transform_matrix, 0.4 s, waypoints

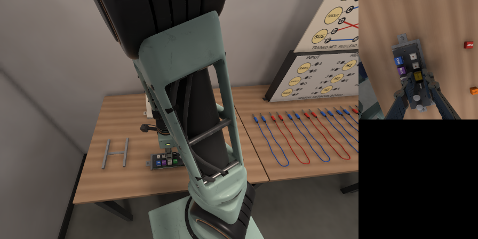R 313 42 50, 0 0 -100, 98 -22 0, 22. Base. Camera -7 109 664, 60 -22 -77, -34 -94 0
matrix: 0.221 0.975 -0.003 0.313 0.975 -0.221 0.002 0.042 0.001 -0.003 -1.000 0.050; gripper: 0.022
base: 0.000 0.000 0.000

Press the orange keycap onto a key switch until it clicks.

matrix: 0.233 0.973 -0.002 0.313 0.973 -0.233 0.000 0.043 0.000 -0.002 -1.000 0.053
